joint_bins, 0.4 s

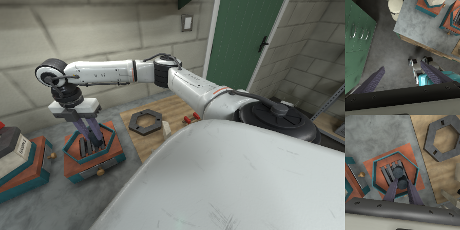R joints 86 37 -82 81 -95 95 104, 539 -223 947, 0 0 -100, -87 -49 0, 32. L joints -7 136 37 96 -40 104 -149, 348 310 1255, 0 0 -100, 0 -100 0, 128. Torso joints 374. Base. Head -62 41. Camera 109 -74 1351, 35 -66 -66, -88 -47 0

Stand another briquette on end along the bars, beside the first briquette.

128 128 128 128 128 128 128 85 128 128 128 128 128 128 128 255 128 128 128 128 128 128
